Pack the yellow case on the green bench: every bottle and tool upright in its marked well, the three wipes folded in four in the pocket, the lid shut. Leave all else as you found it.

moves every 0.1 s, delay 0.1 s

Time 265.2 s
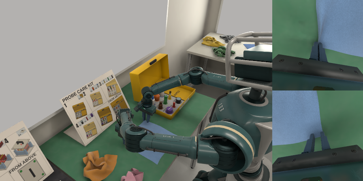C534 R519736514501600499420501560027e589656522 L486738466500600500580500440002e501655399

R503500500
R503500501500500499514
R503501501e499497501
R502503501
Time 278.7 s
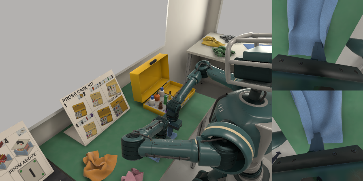C534 R553738483500600500420500560000e600651533 L533737448500600500580500440000e498654388

R510500493 L508500493
R509498494500500500510 L508498494500500500510
R508492496500500500509 L507493494500500500508
R506485498500500500513 L504486495500500500514e498489496
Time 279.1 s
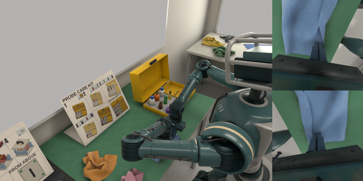C534 R557736481500600500420500560008e602651533 L536736445500600500580500440010e498654387

R504481499 L502482496
R503480500500500500515 L500480497500500500513
R502481501 L499480497
R502482501500500499505 L500480497500500500511
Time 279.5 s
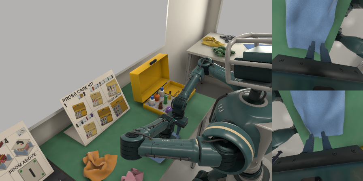C534 R558727481499600500420499560023e604646535 L537727444500600501580500440023e497648385

R502485501e502488501 L500484498
R502488500 L500487498
R501492500 L500491499
R501495500 L500495500
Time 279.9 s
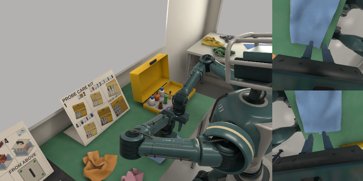C534 R559722481500600500420500560028e605642535 L537721443500600501580500440028e497645383

hold
L500500499499500500503
hold
L500500500
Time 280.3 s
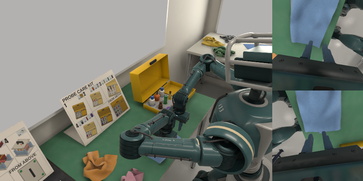C534 R559721481500600500420500560028e605642535 L537721443500600500580500440031e497645383

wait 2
R499501501 L499501501
R497503501500500500494 L497503503500500500493
R495505503 L494505505
R493507504500500501491 L492507508500500500489
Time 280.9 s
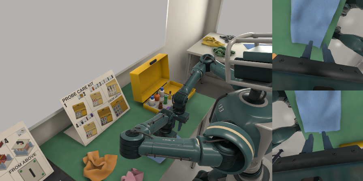C534 R558722481500600500420500560022e604643535 L536722444500600500580500440024e497646384

R491510505 L489510511
R489513506500500500493 L486512513501500500493
R488514507 L485513514
R488514506500500500495 L485513514500500500493
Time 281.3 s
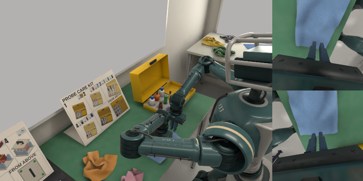C534 R554727484500600500420500560004e603646534 L530726449500600500580500440007e497649386

R490514505 L487513513
R493513504 L489514510e501503507
R497512502 L493512506e501504505
R499511501 L497510503e501505503
